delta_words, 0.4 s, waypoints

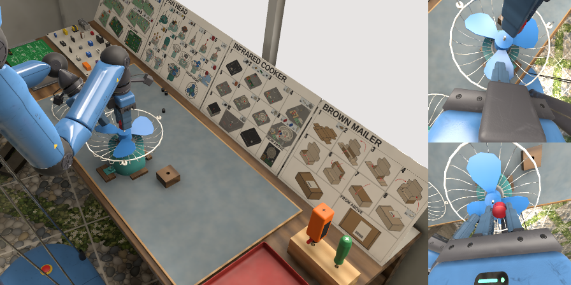R -244 919 1027, 0 100 -1, 59 0 -80, 28. L -317 959 1071, 59 78 -24, -38 0 -93, 0. Base. Camera 1131, 2 70 72, 100 -3 0

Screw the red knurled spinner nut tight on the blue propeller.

R left 6 down 10 away 17 ccw 6 close 28 L right 0 open 1 B500500500
